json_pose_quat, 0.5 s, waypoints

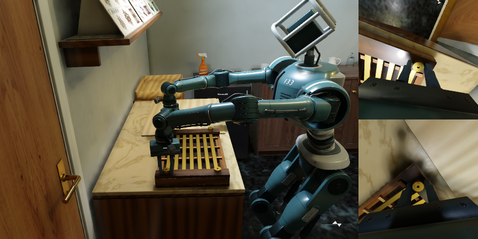R 617 -157 73, 0 0 -100, -42 -91 0, 33. L 616 223 74, 0 0 -100, 99 14 0, 33. Base. Camera 511 1215 708, 4 -92 -39, -100 -3 -4
{"right": {"position": [0.617, -0.157, 0.073], "rotation": [0.000, -0.976, 0.216, 0.000], "gripper": 0.033}, "left": {"position": [0.616, 0.223, 0.074], "rotation": [0.000, 0.654, 0.756, 0.003], "gripper": 0.033}, "base": [0.000, 0.000, 0.000]}

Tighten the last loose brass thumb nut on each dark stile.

{"right": {"position": [0.617, -0.157, 0.074], "rotation": [0.000, -0.992, -0.130, 0.000], "gripper": 0.021}, "left": {"rotation": [0.001, 0.359, 0.933, 0.000], "gripper": 0.021}}
